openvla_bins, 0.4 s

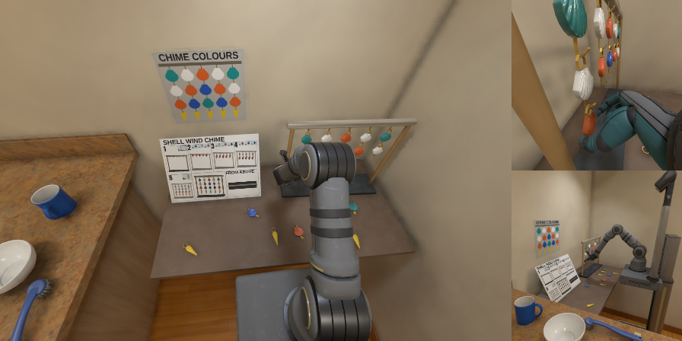R 196 -21 891, -3 -13 99, 100 -2 3, 26, tips 13 13 104, 12 68 105, 6 36 58. Base. Head -7 49. Camera 820, 0 -66 -75

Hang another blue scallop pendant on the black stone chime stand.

128 128 126 128 128 128 102 128 127 128 128 129 128 128 128 131 128 128 128 128 128
